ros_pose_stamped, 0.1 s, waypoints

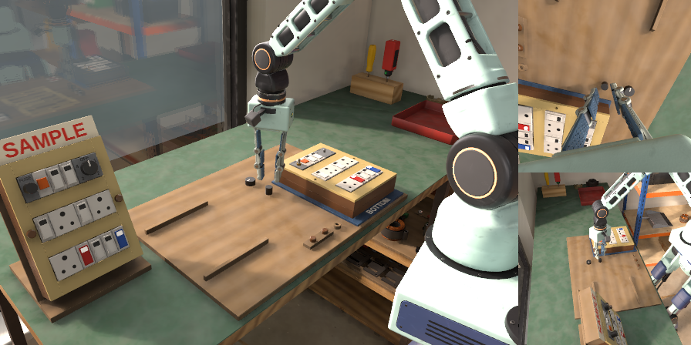R 512 -152 75, 0 0 -100, 94 33 0, 29. Base. Camera -5 668 611, 48 -73 -49, -83 -56 2
pose: {position: {x: 0.5123, y: -0.1521, z: 0.0752}, orientation: {x: -0.580, y: -0.815, z: 0.001, w: 0.001}}
gripper: {position: 0.0290}
base: {forward: 0.0000, left: 0.0000, turn_left: 0.000}

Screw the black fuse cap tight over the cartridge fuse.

pose: {position: {x: 0.5123, y: -0.1520, z: 0.0536}, orientation: {x: -0.580, y: -0.815, z: 0.001, w: 0.001}}
base: {forward: 0.0002, left: 0.0003, turn_left: 0.000}
